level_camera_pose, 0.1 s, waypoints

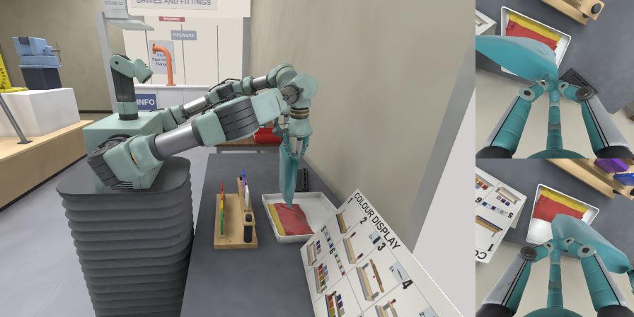R 212 294 763, 7 99 11, 5 -12 99, 0, tips 0 -3 148, 8 7 148, -6 5 148. L 203 265 954, 7 100 1, -84 5 55, 0, tips 0 7 148, 6 -5 149, -7 -5 148. Base. Camera 617, 1 37 93, 100 -1 0
R553573441507599511505488599000t500500500i500500500m500500500 L551566489507600501416505555000t500500500i500500500m500500500 B500500500

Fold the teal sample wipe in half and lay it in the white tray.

R555564436507600502504498600006t500515492i483489489m517489488 L550567490507600501416505553007t500484491i481513487m517511488
